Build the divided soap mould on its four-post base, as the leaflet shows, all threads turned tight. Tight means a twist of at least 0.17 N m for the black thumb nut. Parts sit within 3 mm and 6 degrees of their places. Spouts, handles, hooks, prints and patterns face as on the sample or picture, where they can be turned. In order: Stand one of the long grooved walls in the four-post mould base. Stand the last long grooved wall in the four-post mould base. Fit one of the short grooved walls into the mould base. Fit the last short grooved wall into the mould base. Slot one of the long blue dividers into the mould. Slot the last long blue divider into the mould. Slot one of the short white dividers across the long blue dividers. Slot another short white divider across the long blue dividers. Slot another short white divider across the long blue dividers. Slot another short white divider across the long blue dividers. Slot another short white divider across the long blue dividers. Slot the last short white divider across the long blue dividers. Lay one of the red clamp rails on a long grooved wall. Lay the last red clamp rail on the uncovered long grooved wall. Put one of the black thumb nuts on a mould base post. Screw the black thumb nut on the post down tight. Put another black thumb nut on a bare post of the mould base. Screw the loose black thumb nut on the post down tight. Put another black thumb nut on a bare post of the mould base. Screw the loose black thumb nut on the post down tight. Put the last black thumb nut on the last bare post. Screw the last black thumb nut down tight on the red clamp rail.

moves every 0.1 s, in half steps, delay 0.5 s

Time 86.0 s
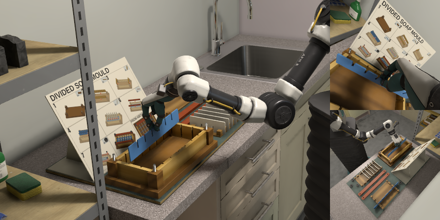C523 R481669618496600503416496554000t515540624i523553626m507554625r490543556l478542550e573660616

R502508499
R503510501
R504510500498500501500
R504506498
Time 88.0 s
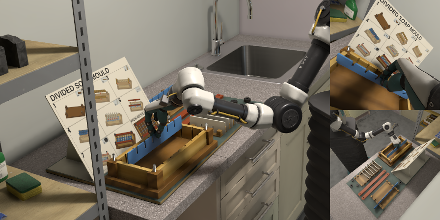C523 R482676618491599506419489558000t515540625i524553626m507554625r490543556l478542550e578663615

R502502499t500499500i500501500m500501500
Rt500497500i499503500m500503500
Rt500495500i499505500m500505500
Rt500494500i500509500m500507500r500498504l500498504
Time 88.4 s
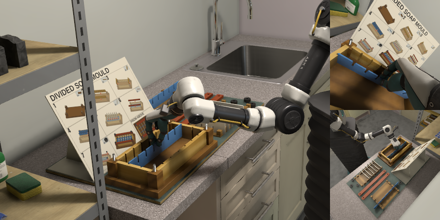C523 R482683618492599506419490558000t515540625i524553626m507554625r490543556l478542550e580664616

Ri500506499m500503500r500499503l500499503
Rt500498499i500502499r500498507l501498506
R504490498i500499500r500499504l501499502
R504482498r500500504l501498503
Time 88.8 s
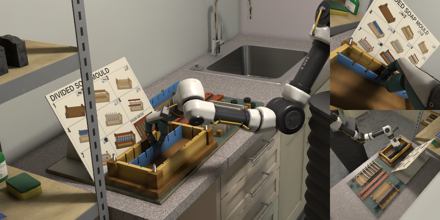C523 R482684618491599506419490558003t515537625i524555626m507556625r490543556l478542550e580665616

R503472503500498500500r500500502l501499503
R506468508500496500500r500500502l500500504
R510462522499490498500t500500501r500500502l500500502
R516456541498484496500r500500502
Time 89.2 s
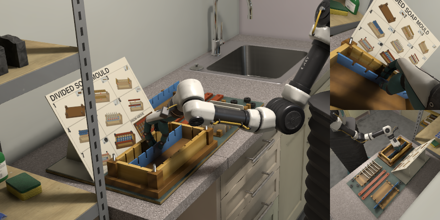C523 R482684618491599506419490558013t515533624i524561625m507561625r490541561l478540555e580665616

R523448556498480496500r500499501
R528446557498482495500r500499501
R529454549498486495500
R519466533499492494500
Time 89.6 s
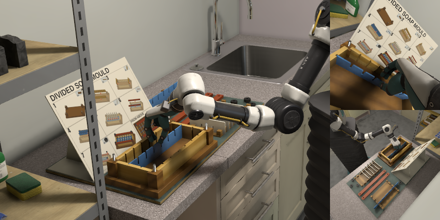C523 R482679619491599505418490556013t515533624i524560626m507560625r490541564l479539559e579664617

R512480517500496496500
R504490505
hold
hold
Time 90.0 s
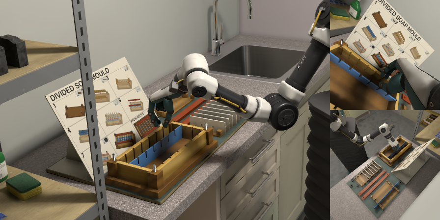C523 R487670630494600503411493546013t515533625i524560626m507560625r490540566l479539559e578666627

hold
hold
R503496501
hold
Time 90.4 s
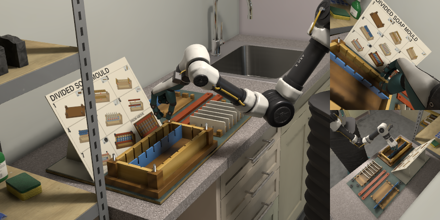C523 R488667633496600502410496543013t515533625i524560626m507560625r490540566l479539559e577665633

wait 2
B501498496
B504493485
R500498500 B508485469
B511477452
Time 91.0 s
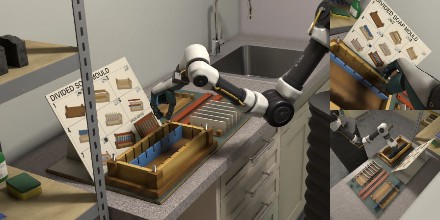C523 R488667633496600503410496543013t515533625i524560626m507560625r490540566l479539559e577665633

B514471440
R498500505 B515467432
B516466430
B515467431
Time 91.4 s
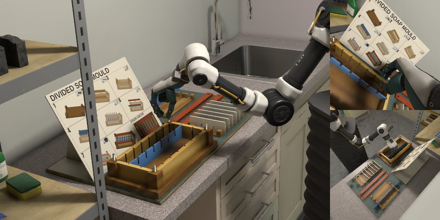C523 R489666638496600503411495546013t515533625i524560626m507560625r490540566l479539559e576665635

B514470438
B512475448
B509483462
B505490478
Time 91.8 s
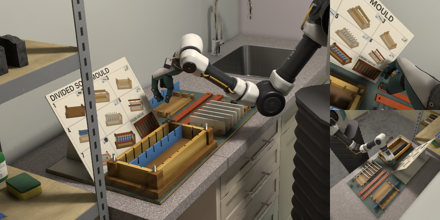C523 R488667676497600503421496561013t515533625i524560626m507560625r490540566l479539559e575665654

hold
hold
hold
hold
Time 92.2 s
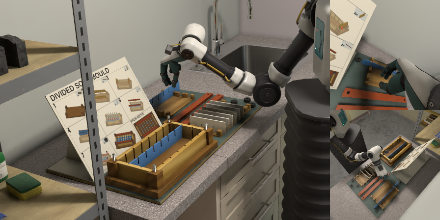C523 R495667710498600503432496574013t515533625i524560626m507560625r490540566l479539559e577666675

hold
R494504511500496500500
R488508521500492500500
R475514542500484500500
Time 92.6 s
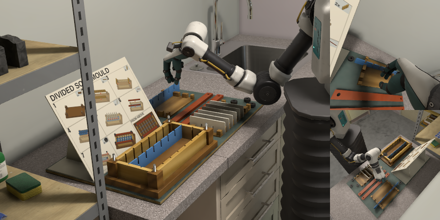C523 R497667713498600504434496575013t515533625i524560626m507560625r490540566l479539559e578666678

R466520561500476500500
R458528576499470503500
R457534579499468503500
R463536569499472503500
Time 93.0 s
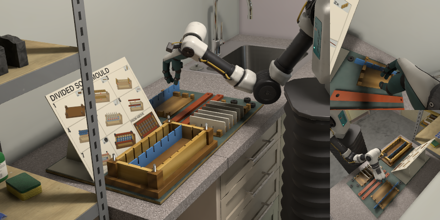C523 R496668715498600504433496574013t515533625i524560626m507560625r490540566l479539559e578665680

R470534551501480502500
R484528527501488502500
R495522509
R502510499
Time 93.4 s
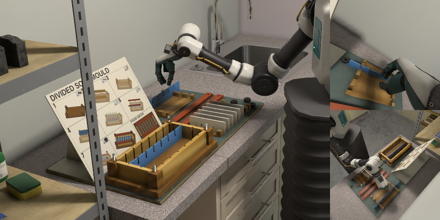C523 R488673728497600503421496562013t515533625i524560626m507560625r490540566l479539559e579662692

hold
hold
hold
hold
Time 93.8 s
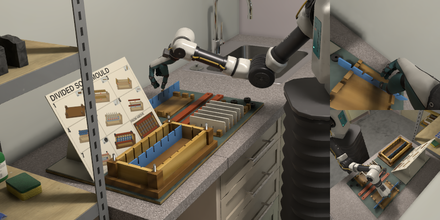C523 R483680738497600502414496551013t515533625i524560626m507560625r490540566l479539559e578658700

hold
hold
R502496495
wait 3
R501510497500498500500
R503524497t500506500i500494500m500496501
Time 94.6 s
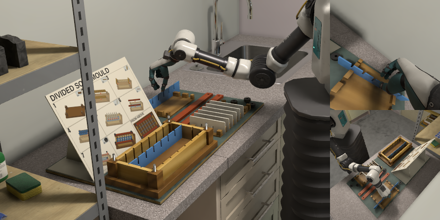C523 R483682738496600502414496551013t515533625i524560626m507560625r490540566l479539559e578658700

R503532497
R504526498t500506499i500493499m500495500
R501512497t500506499i500494499m500494499
Rt500501500i500499500m500496500
R501500497t500507498i499497499m499498499r500500499
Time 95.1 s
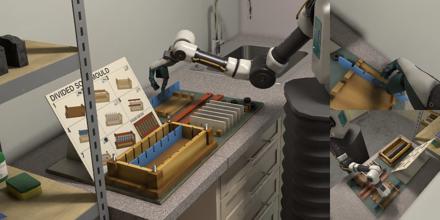C523 R483682737496600502414496551013t515533625i524560626m507560625r490540566l479539559e579658700

Rt501514495i498494497m499496497r500500497l501501498
Rt502518493i498492497m499494496
R504492498r500500497l501501497
R504476498i498491497m500493497r500500497
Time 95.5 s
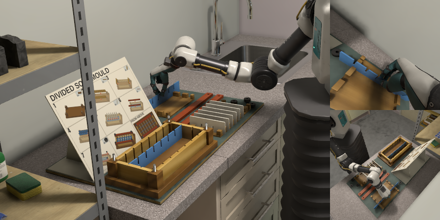C523 R483688737496600502414496550001t515538625i524554626m507555625r490540566l479539559e580659699

R506452493m500492496r500500497l500500498
R511426486r500500497l500500498
R523410474
R534400463r500501497l500501498
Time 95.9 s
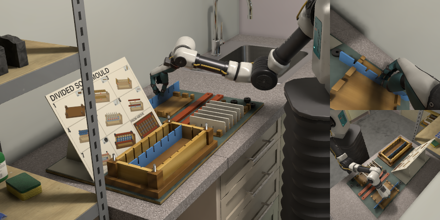C523 R483688737496600502414496550000t515540624i524554625m506554625r490540564l479539558e580659699

R540400453
R544400452
R538416457r499501498l500501498
R528438470
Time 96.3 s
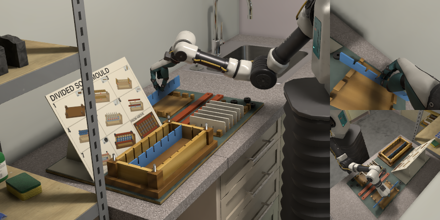C523 R484680736496600502414496550000t515540624i524554626m507554625r490540560l479540555e579659700

R516462482
R507482490r500502499
hold
R501496497
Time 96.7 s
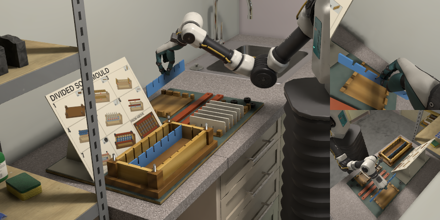C523 R490664730496600502414495550000t515540624i524553626m507554625r490541558l479541553e580658701

hold
hold
B499505501
B498513502
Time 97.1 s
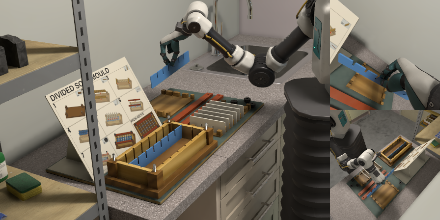C523 R495653724496600502414496550000t515540624i524553626m507554625r490542556l478542551e578657701

B497522503
B496531505
B495539507
B495547508
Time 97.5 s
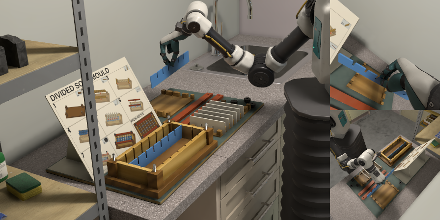C523 R495653724496600502414496550000t515540624i524553626m507554625r490543556l478542551e578657701

B494552508
B493558509
B492561510
B492563510
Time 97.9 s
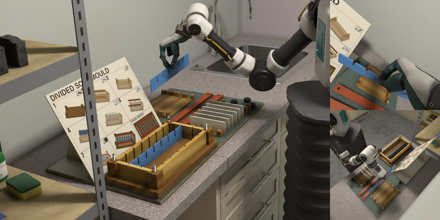C523 R494653713496600502413496549000t515540624i524553626m507554625r490543556l478542551e577657691

B492564510
B492564510
B492562510
B492559510
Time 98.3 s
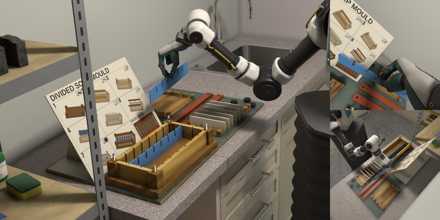C523 R494653690496600502412496547000t515540624i524553626m507554625r490543556l478542551e577657669

B493555509
B493550508
B494543507
B496535506
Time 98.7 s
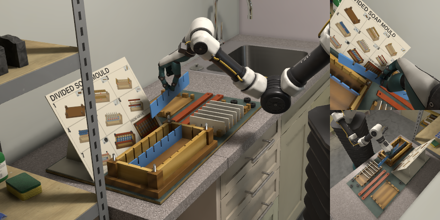C523 R494653659496600502411496545000t515540624i524553626m507554625r490543556l478542551e578657641

B497527504
R501498502 B498519503
B499509502
hold
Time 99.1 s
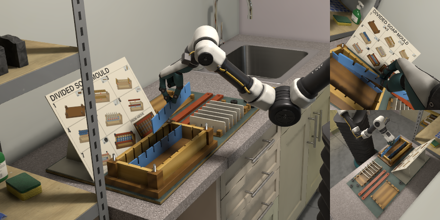C523 R496653629496600502409496542000t515540624i524553626m507554625r490543556l478542551e580657616

hold
Rt503516494i497490496
hold
hold
